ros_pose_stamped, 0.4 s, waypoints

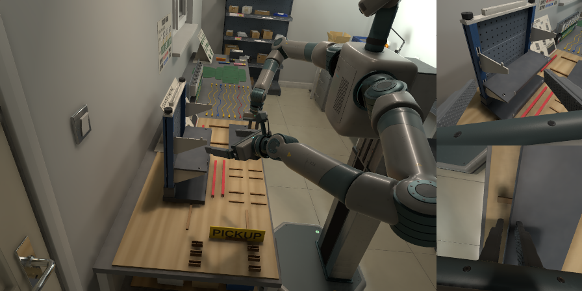R 384 -371 42, 0 0 -100, 100 2 0, 22. L 542 218 356, 61 -69 -39, -70 -70 13, 128. Base. Camera 550 1064 861, 1 -85 -53, -100 -6 7
right_pose: {position: {x: 0.3844, y: -0.3714, z: 0.0420}, orientation: {x: 0.701, y: 0.713, z: 0.002, w: 0.001}}
right_gripper: {position: 0.0222}
left_pose: {position: {x: 0.5418, y: 0.2176, z: 0.3563}, orientation: {x: 0.783, y: -0.287, z: 0.484, w: 0.263}}
left_gripper: {position: 0.1280}
base: {forward: 0.0000, left: 0.0000, turn_left: 0.000}

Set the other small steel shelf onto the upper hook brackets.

right_pose: {position: {x: 0.3853, y: -0.3713, z: 0.0530}, orientation: {x: 0.701, y: 0.713, z: 0.000, w: 0.000}}
right_gripper: {position: 0.0000}
left_pose: {position: {x: 0.5416, y: 0.2173, z: 0.3565}, orientation: {x: 0.783, y: -0.287, z: 0.484, w: 0.263}}
base: {forward: 0.0004, left: 0.0000, turn_left: 0.000}
